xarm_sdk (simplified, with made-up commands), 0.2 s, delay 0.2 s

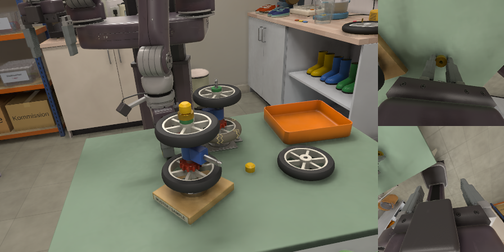R 349 -156 261, 0 0 -100, 0 -100 0, 94. L 453 140 23, 0 0 -100, -93 -36 0, 28. Camera 1057 308 394, -88 -16 -45, -13 99 -9
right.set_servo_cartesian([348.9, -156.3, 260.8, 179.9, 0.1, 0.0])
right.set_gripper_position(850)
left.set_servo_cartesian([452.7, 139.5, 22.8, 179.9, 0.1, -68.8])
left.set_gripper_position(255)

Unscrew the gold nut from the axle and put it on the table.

right.set_servo_cartesian([348.8, -156.4, 260.8, 179.9, 0.0, 0.0])
left.set_servo_cartesian([452.5, 140.5, 14.5, 180.1, 0.1, -68.7])
left.set_gripper_position(94)
